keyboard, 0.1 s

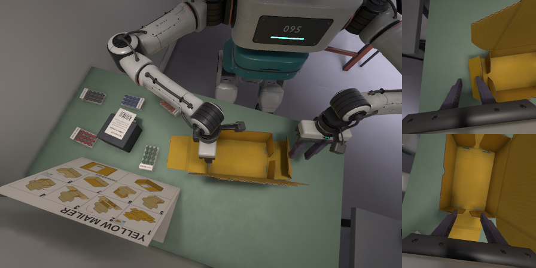R 29 670 181, 6 100 -2, -9 -2 -100, 70. L 343 653 159, -2 97 -23, -100 0 8, 42. Base. Camera 1501, 0 94 34, 100 0 0

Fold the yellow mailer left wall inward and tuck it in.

R> z2 L> a11 r3 w1 j2 z31
